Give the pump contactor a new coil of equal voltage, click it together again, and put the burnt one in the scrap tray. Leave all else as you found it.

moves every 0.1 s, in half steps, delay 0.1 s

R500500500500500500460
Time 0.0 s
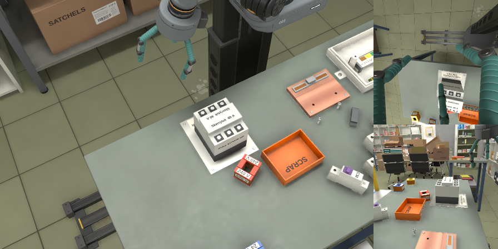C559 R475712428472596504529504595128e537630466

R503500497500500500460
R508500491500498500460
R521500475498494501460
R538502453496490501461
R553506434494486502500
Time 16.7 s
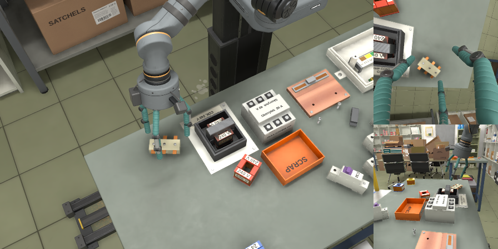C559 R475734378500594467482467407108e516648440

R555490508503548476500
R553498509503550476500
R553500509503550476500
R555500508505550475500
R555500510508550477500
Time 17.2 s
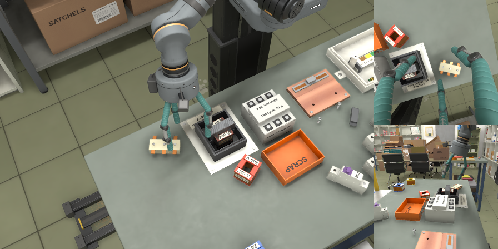C559 R489732380506594467436478426107e525643442

R554500511508550477500
R553500509508550477500
R553500509508550477500
R555500508508550477500
R555502508508550477500
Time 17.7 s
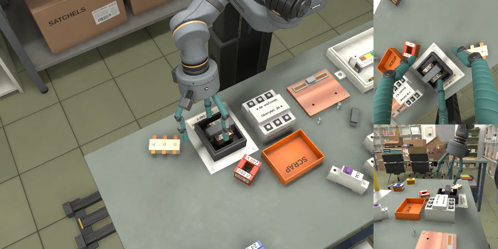C559 R504732383511594469407499464107e534641444

R551504509510548478500
R540506509509540483500
R531508505507528488500
R518508503504516493500
R507506502
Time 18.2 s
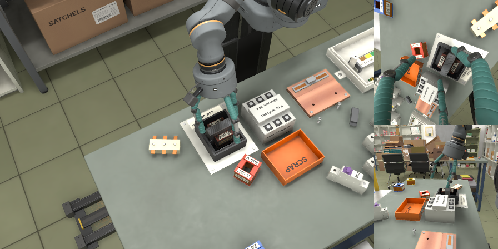C559 R515733385515594470401516500107e541639446

hold
R500502500
hold
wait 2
R500504500
R499510502
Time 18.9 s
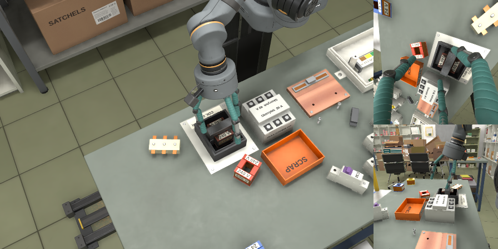C559 R516734385516594471401517501107e541639445

R499518502499500498500
R499526502
R499528502
R501526502
R502518499
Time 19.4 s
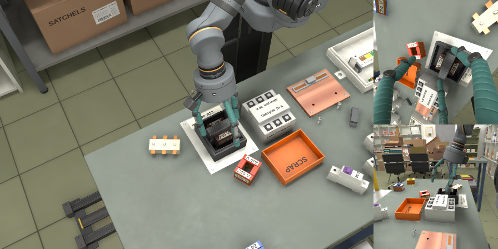C559 R515739385517594470402517501107e539641444

R500510500500500500484
hold
R498502501
R500502500
hold
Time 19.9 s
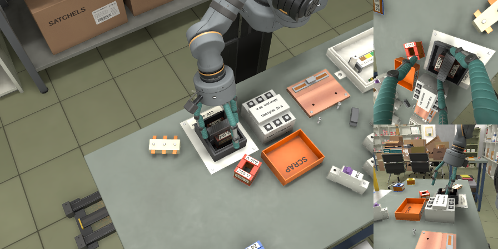C559 R515742385517594470402517501096e539642443

R502496499
R502488499
R499470498501500502496
R498454501
R496448499500502500500
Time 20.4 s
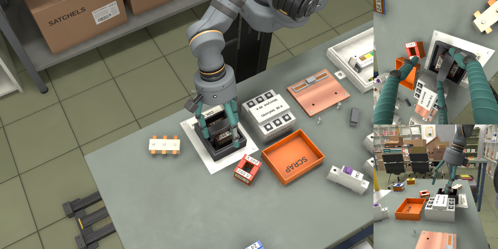C559 R515739385516594471401517501094e539641444

R487454491
R469472474500508500500
R447488458500514500500
R430498442500516500500
R417504433498520501500
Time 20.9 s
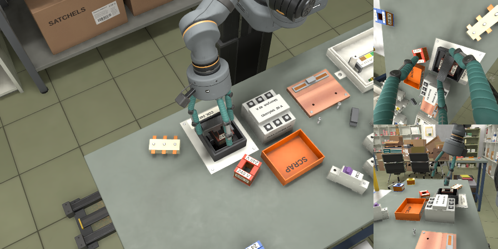C559 R509730380515594470402517507094e537641443

R416520430498522501500
R419536435496520501500
R435554447497516503500
R453564462497512503500
R477562480498508501500
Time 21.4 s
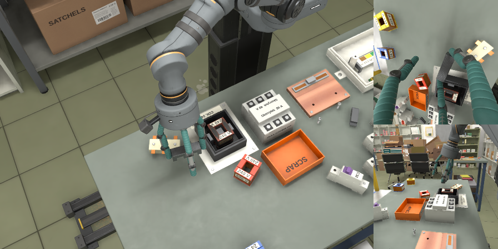C559 R489738363510594468404518523094e520655430

R492550494
R500532500
R502514501
R502502501501500502500
R501500502
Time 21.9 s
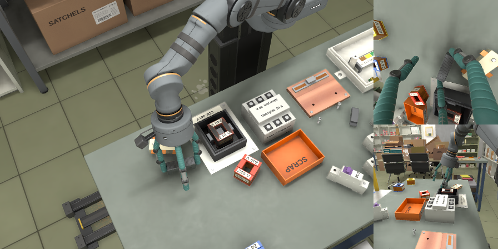C559 R486750360508594467405518526094e517662427

hold
hold
hold
R501504502500498500500
R502512501500496500500
R501514502
